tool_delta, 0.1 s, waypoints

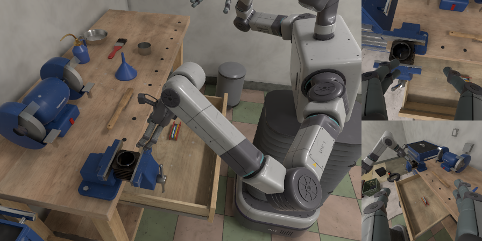R 112 381 1002, -54 43 -72, -79 3 61, 126, tips 0 -75 146, 12 74 147, -12 74 147. L -103 575 520, -51 86 5, 11 1 99, 89, tips 0 54 145, 12 -53 147, -12 -53 147. Camera 918, 0 71 70, 100 0 0

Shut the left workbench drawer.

R500500500 L475549487504500494501t500500500i500500500m500500500
